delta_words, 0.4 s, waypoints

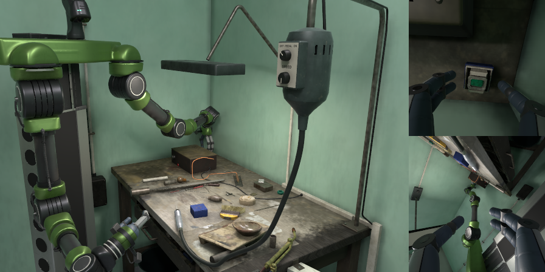R -210 528 994, 15 -1 99, -79 60 13, 45, tips 0 -31 145, 12 30 147, -12 31 147. L 14 598 2029, 1 100 -4, -47 5 88, 75, tips 0 47 145, 12 -45 147, -12 -45 147. Base. Camera 645, 0 25 97, 100 -1 0

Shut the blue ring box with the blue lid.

R right 0 tipaway 0 open 1t500500500i500500500m500500500 L up 4 open 1t500500500i500499500m500499500 B500500500
